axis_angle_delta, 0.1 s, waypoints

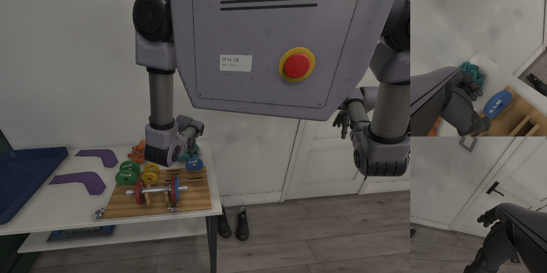R 531 -362 1147, 0 0 -100, 100 0 0, 96, tips 15 -12 123, 26 105 124, 5 106 125, -16 106 122, -40 102 103. L 405 341 980, -13 0 -99, -97 -22 13, 41, tips 15 -20 125, 23 -76 125, 5 -76 125, -13 -76 122, -34 -75 109. Base. Camera -405 -18 1590, 82 28 -51, 31 -95 -2

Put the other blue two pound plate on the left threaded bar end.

right position: 0.0 0.0 0.0; rotation: 0.83 0.50 0.23 0.1
left position: 1.8 -0.4 -0.8; rotation: -0.08 -0.18 0.98 8.2; gripper: 2.9; thumb: 0.1 -1.3 -0.3; index: 0.0 0.6 -0.1; middle: 0.0 0.4 -0.1; ring: 0.0 0.2 0.0; little: 0.0 0.0 0.0
base: 0.0 0.0 0.0
